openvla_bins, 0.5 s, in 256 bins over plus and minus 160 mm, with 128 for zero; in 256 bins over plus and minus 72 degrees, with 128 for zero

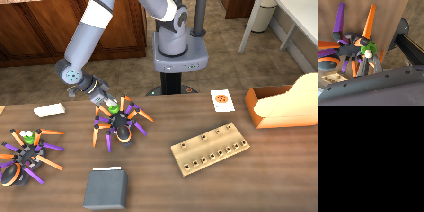R -195 -20 761, 43 41 80, -39 -72 58, 17. Base. Camera 687, -7 -59 -80

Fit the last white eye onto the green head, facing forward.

128 127 128 128 128 128 74 128 128 128
